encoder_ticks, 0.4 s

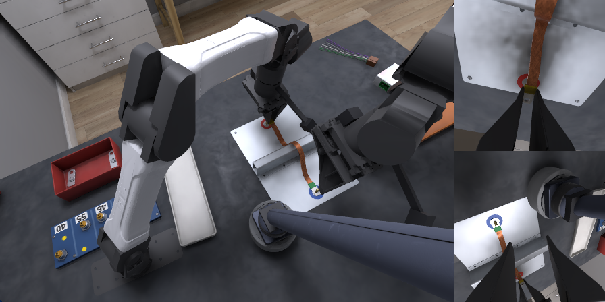R joints 113 -39 130 69 110 107, -1 -112 136, 19 42 -89, -8 91 41, 42. L joints 66 41 65 69 102 71, 237 -119 45, 22 0 -97, -9 100 -3, 14. Camera -98 88 583, 48 -11 -87, -39 -92 -10
3336,1607,3526,2836,3297,3270,42,2802,2514,2788,2828,3204,2858,14

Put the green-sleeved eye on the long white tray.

3287,1647,3546,2821,3245,3231,42,2705,2477,2839,2822,3072,2844,11
